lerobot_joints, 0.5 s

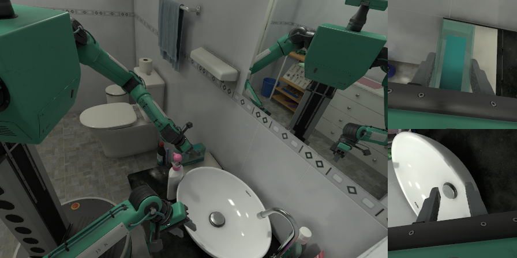R joints 9 32 -31 115 10 -71 123, 558 -219 184, 62 5 -78, -77 -12 -62, 40. L joints 30 38 -67 95 -2 -72 91, 604 273 91, 63 30 -71, 43 -90 0, 52. Torso joints 738. Base. Camera 487 -559 852, 10 80 -60, 99 -3 13
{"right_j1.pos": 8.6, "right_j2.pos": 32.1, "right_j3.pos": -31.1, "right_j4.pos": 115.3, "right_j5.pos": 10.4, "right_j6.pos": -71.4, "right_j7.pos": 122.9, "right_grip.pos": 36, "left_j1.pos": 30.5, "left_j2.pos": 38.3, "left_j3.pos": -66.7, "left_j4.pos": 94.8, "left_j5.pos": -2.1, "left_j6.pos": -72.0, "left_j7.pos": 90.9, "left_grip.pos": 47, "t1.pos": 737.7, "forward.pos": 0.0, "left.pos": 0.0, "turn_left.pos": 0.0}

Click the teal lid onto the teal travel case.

{"right_j1.pos": 8.9, "right_j2.pos": 32.0, "right_j3.pos": -31.2, "right_j4.pos": 115.0, "right_j5.pos": 10.4, "right_j6.pos": -71.4, "right_j7.pos": 122.8, "right_grip.pos": 36, "left_j1.pos": 30.5, "left_j2.pos": 37.7, "left_j3.pos": -67.9, "left_j4.pos": 92.6, "left_j5.pos": -2.8, "left_j6.pos": -70.4, "left_j7.pos": 92.1, "left_grip.pos": 40, "t1.pos": 737.6, "forward.pos": 0.0, "left.pos": 0.0, "turn_left.pos": 0.0}
